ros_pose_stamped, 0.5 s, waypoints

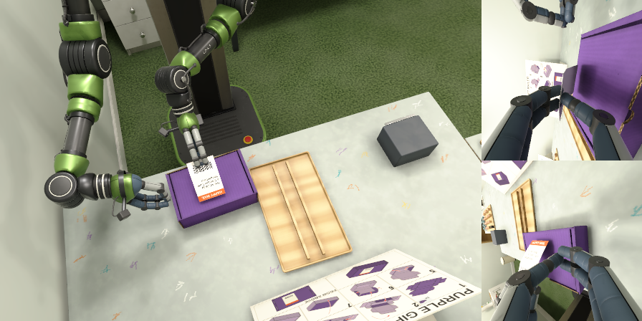R 646 -220 134, 16 61 -77, 2 -79 -62, 0, tips 0 -6 145, 12 3 146, -12 3 146. L 574 -97 142, 97 3 -26, -26 -1 -97, 0, tips 0 6 144, 12 -6 146, -12 -7 146. Base. Camera 1051 -63 974, -47 7 -88, 30 95 -8
right_pose: {position: {x: 0.6455, y: -0.2195, z: 0.1337}, orientation: {x: -0.941, y: 0.019, z: -0.080, w: 0.327}}
right_gripper: {position: 0.0000}
right_thumb: {thumb_x: 0.0000, thumb_y: -0.0060, thumb_z: 0.1446}
right_index: {index_x: 0.0115, index_y: 0.0030, index_z: 0.1462}
right_middle: {middle_x: -0.0115, middle_y: 0.0030, middle_z: 0.1462}
left_pose: {position: {x: 0.5740, y: -0.0970, z: 0.1419}, orientation: {x: -0.570, y: 0.552, z: -0.422, w: 0.438}}
left_gripper: {position: 0.0000}
left_thumb: {thumb_x: 0.0000, thumb_y: 0.0057, thumb_z: 0.1443}
left_index: {index_x: 0.0115, index_y: -0.0063, index_z: 0.1461}
left_middle: {middle_x: -0.0115, middle_y: -0.0066, middle_z: 0.1461}
base: {forward: 0.0000, left: 0.0000, turn_left: 0.000}

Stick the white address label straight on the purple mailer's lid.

right_pose: {position: {x: 0.6467, y: -0.1970, z: 0.1281}, orientation: {x: -0.941, y: 0.008, z: -0.063, w: 0.333}}
right_gripper: {position: 0.0002}
right_thumb: {thumb_x: 0.0000, thumb_y: -0.0044, thumb_z: 0.1439}
right_index: {index_x: 0.0115, index_y: 0.0014, index_z: 0.1455}
right_middle: {middle_x: -0.0115, middle_y: 0.0014, middle_z: 0.1456}
left_pose: {position: {x: 0.5757, y: -0.1087, z: 0.1354}, orientation: {x: -0.573, y: 0.552, z: -0.419, w: 0.438}}
left_thumb: {thumb_x: 0.0000, thumb_y: -0.0064, thumb_z: 0.1389}
left_index: {index_x: 0.0115, index_y: 0.0066, index_z: 0.1400}
left_middle: {middle_x: -0.0115, middle_y: 0.0064, middle_z: 0.1400}
base: {forward: 0.0000, left: -0.0001, turn_left: 0.000}
